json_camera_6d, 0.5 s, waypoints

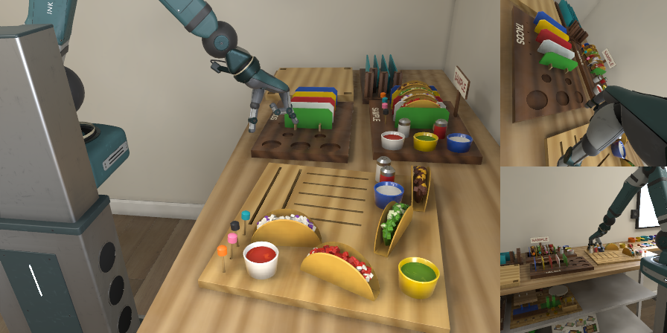R 59 -104 1002, 12 94 32, 93 -22 31, 70, tips 15 -12 123, 15 102 125, 6 44 74. Base. Camera 495, -6 -88 -46
{"arm": {"position": [0.059, -0.104, 1.002], "rotation": [-0.358, -0.260, 0.897, 0.926, -0.219, 0.307], "gripper": 0.070, "thumb": [0.015, -0.012, 0.123], "index": [0.015, 0.102, 0.125], "middle": [0.006, 0.044, 0.074]}, "base": [0.000, 0.000, 0.000]}

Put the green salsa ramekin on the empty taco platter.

{"arm": {"position": [0.060, -0.104, 1.004], "rotation": [-0.361, -0.253, 0.898, 0.925, -0.222, 0.310], "gripper": 0.070, "thumb": [0.015, -0.012, 0.123], "index": [0.015, 0.106, 0.123], "middle": [0.007, 0.043, 0.074]}, "base": [-0.017, 0.000, -0.025]}
